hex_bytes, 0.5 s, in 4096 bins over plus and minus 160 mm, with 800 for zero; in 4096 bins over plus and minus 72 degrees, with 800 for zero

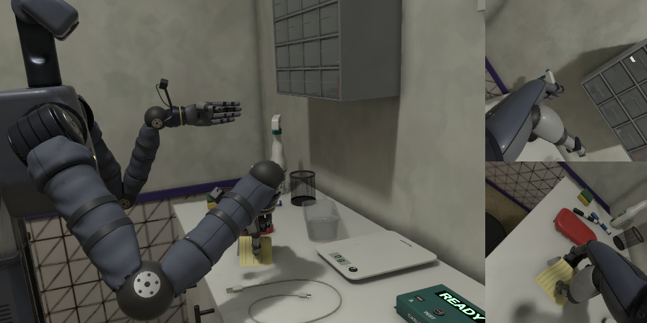R -4 418 889, 1 100 1, -23 -1 97, 23, tips 16 29 123, 23 68 125, 6 66 124, -10 42 60, -22 40 54. L -52 125 1255, 91 -2 -42, -42 -4 -91, 96, tips 15 12 123, 21 -106 124, 4 -106 125, -13 -107 122, -28 -104 102. Camera 1300, -2 23 97, 100 7 0

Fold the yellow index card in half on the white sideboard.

80B8047CA800800800D638018128018007EF8018007DE8038018037EF7FD8107ED800800800800800800000800800800800800800800800800800800800800800800
